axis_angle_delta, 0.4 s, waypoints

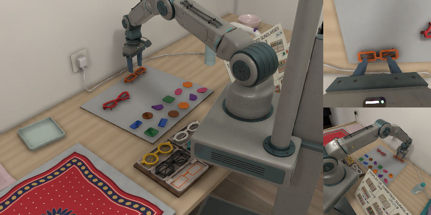R 669 -291 840, 0 1 -100, 11 99 1, 58. Base. Camera -153 1004 1719, 38 -71 -59, -89 -45 -2

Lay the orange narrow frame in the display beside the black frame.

position: -0.2 0.2 -2.9
base: 0.0 0.0 0.0
